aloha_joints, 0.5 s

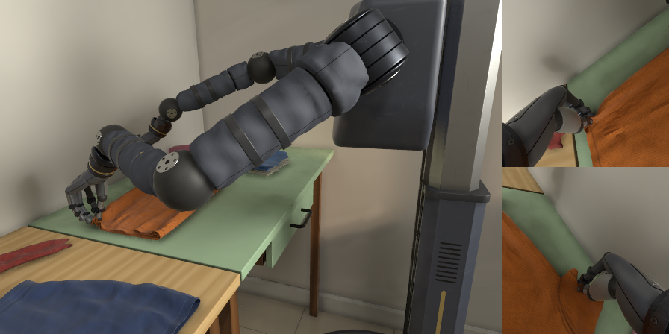R joints 84 12 -114 46 94 -31 16, 741 -86 838, 0 1 -100, 92 39 1, 0, tips 16 39 125, 22 51 126, 8 51 126, -13 47 122, -28 48 109. L joints 52 29 -55 75 33 -64 39, 682 192 827, 0 0 -100, -100 0 0, 0, tips 14 -41 125, 22 -52 126, 2 -50 125, -12 -47 122, -27 -49 109. Torso joints 686. Base. Camera 35 823 1201, 33 -89 -31, -94 -34 -4
[0.913, 0.499, -0.955, 1.301, 0.570, -1.115, 0.682, 0.00, 0.014, -0.041, 0.125, 0.022, -0.052, 0.126, 0.002, -0.050, 0.125, -0.012, -0.047, 0.122, -0.027, -0.049, 0.109, 1.466, 0.217, -1.988, 0.800, 1.634, -0.546, 0.283, 0.00, 0.016, 0.039, 0.125, 0.022, 0.051, 0.126, 0.008, 0.051, 0.126, -0.013, 0.047, 0.122, -0.028, 0.048, 0.109, 0.686, 0.000, 0.000, 0.000]

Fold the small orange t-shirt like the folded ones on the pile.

[0.877, 0.547, -0.945, 1.424, 0.506, -1.116, 0.747, 0.00, 0.022, -0.084, 0.099, 0.018, -0.025, 0.112, 0.005, -0.038, 0.119, -0.012, -0.047, 0.122, -0.027, -0.050, 0.109, 1.622, 0.313, -2.137, 1.133, 1.285, -0.506, 0.866, 0.00, 0.021, 0.084, 0.099, 0.018, 0.025, 0.113, 0.005, 0.038, 0.119, -0.013, 0.047, 0.122, -0.028, 0.049, 0.109, 0.686, 0.000, 0.000, 0.000]
